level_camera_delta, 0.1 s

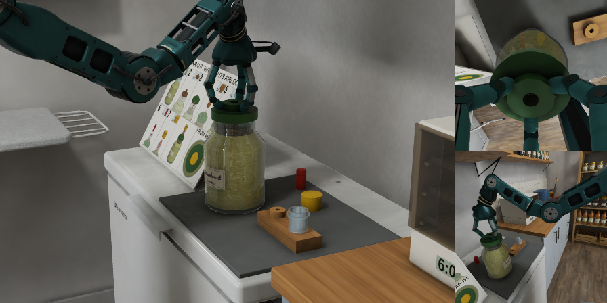R 13 409 1615, 0 100 1, -34 1 -94, 46, tips 0 -31 152, 27 16 151, -28 16 151. Base. Camera 663, 0 31 95, 100 1 0

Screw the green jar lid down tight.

R500505501499514500485t500535481i462478475m540477474 B500500500
